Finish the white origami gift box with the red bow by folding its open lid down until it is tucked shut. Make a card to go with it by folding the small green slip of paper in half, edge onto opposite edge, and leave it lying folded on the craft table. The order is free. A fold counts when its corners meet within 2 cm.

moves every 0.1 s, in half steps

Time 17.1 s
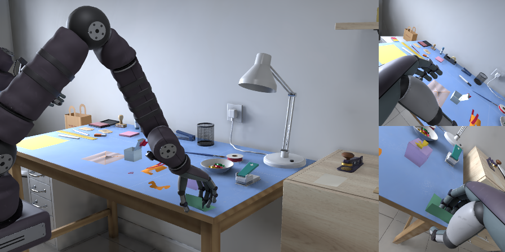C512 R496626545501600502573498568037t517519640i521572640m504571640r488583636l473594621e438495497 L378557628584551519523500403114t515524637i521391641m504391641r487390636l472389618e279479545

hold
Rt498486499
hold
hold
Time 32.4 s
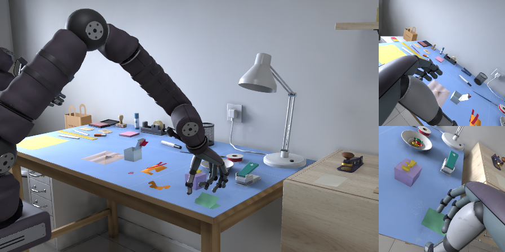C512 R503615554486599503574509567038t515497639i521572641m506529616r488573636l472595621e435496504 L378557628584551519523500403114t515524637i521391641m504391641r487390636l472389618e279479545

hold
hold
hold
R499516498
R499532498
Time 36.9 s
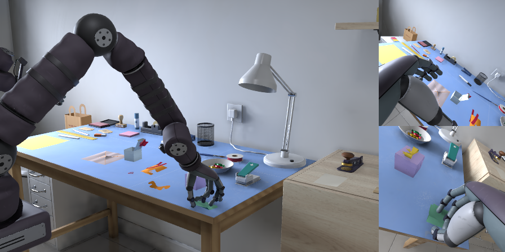C512 R501626553491599508578502562009t515527640i521572640m506530616r488573636l472595621e441499500 L378557628584551519523500403114t515524637i521391641m504391641r487390636l472389618e279479545

Ri501493501r497493502
Rt501500499i501493501r497493502
Ri500493501r499492501
Ri500493501r501491500
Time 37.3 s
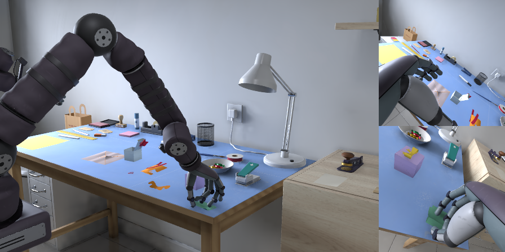C512 R501626553491599508578502562006t515526640i522564642m506530616r486564638l471595621e441499500 L378557628584551519523500403114t515524637i521391641m504391641r487390636l472389618e279479545

Rt500501500i499492500r501490499
Ri499491499r501490498
Ri499491499
Ri499490498
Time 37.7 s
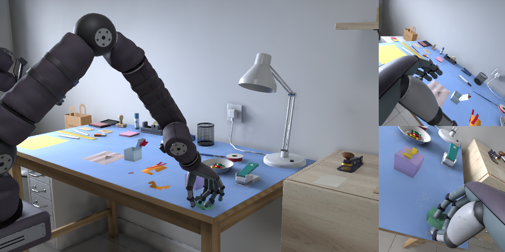C512 R501626553491599508578502562002t515525640i522556642m506529616r487552636l472595621e441499500 L378557628584551519523500403114t515524637i521391641m504391641r487390636l472389618e279479545

Ri499491498
Rt500502500i499495498
Ri500499499
hold
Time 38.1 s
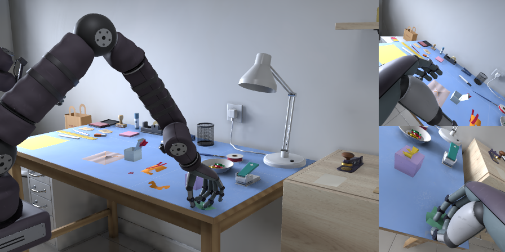C512 R501626553491599508578503562000t515526640i521550640m506529616r487550636l472595621e441499500 L378557628584551519523500403114t515524637i521391641m504391641r487390636l472389618e279479545

Rt500503499i500501500
Rt500504499
Rt500505499i499507500r501507499
Rt500504499
Rt500501500i499507499r501508499
Rt500499500i500508500r500510501
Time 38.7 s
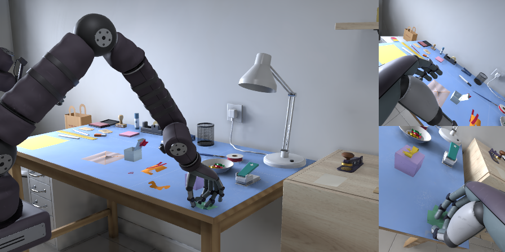C512 R501626553491599508578503562000t515528639i520556640m506530616r488557635l472595621e441499501 L378557628584551519523500403114t515524637i521391641m504391641r487390636l472389618e279479545

Ri501509500r500510501
Rt499498501i501510501r499511501
Rt499498501i501510501r499509501
Rt499498501
